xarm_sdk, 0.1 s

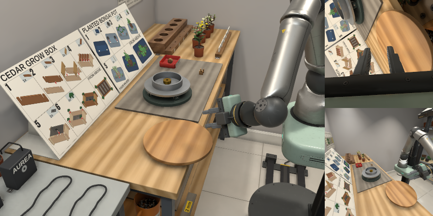R 383 370 111, 73 -44 -53, -34 43 -83, 30. Base. Camera 257 1136 636, 28 -80 -53, -95 -33 -2
arm.set_servo_cartesian([383.2, 369.9, 110.6, -122.3, 9.5, -126.9])
arm.set_gripper_position(229)
base.move(0.0, 0.0, 0.0)

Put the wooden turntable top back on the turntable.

arm.set_servo_cartesian([351.8, 410.1, 100.0, -111.9, 7.5, -121.1])
